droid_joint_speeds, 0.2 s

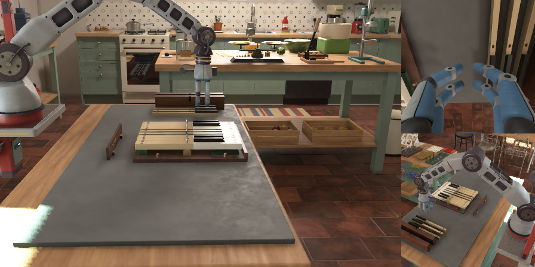R joints -14 48 77 0 56 -75, 932 156 911, -1 -1 -100, 1 100 -1, 16, tips 18 -16 147, 18 16 146, -18 16 147, -18 -16 146. Torso joints 409. Base. Camera 866 -1403 1286, 4 95 -31, 100 -4 1

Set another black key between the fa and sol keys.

[-0.23, 0.14, -0.25, 0.02, 0.10, 0.23, 0.87, 0.000, 0.000, 0.000, 0.000, 0.000, 0.000, 0.000, 0.000, 0.000, 0.000, 0.000, 0.000, 0.000, 0.000, 0.000, 0.00]
